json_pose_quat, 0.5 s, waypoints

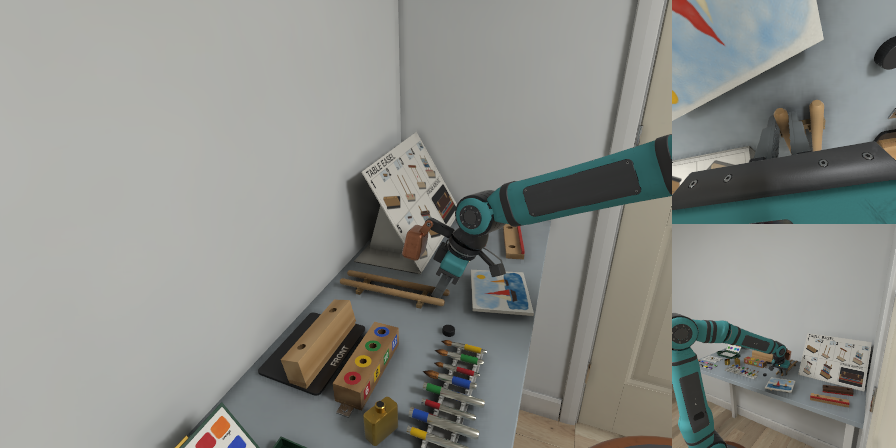R 590 -122 20, 38 1 -93, -1 100 0, 14. Camera 356 695 588, 47 -78 -42, -87 -48 -8
{"arm": {"position": [0.590, -0.122, 0.020], "rotation": [0.192, -0.005, 0.981, 0.002], "gripper": 0.014}}

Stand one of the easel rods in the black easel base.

{"arm": {"position": [0.593, -0.108, 0.083], "rotation": [0.196, 0.040, 0.979, 0.027], "gripper": 0.000}}
